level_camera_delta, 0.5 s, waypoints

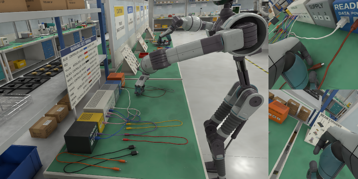R 272 365 1837, 0 100 0, -95 0 30, 10, tips 25 36 133, 26 80 135, 9 54 93. L 16 676 1423, 0 100 0, 50 0 87, 10, tips 24 -36 133, 26 -80 135, 9 -54 93. Base. Camera 675, -2 40 92, 100 5 0

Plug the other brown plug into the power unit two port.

R499500500500500500499t500500501i500500500m499501500 L500500500500500500491t500495500i501508500m500500500 B500500500
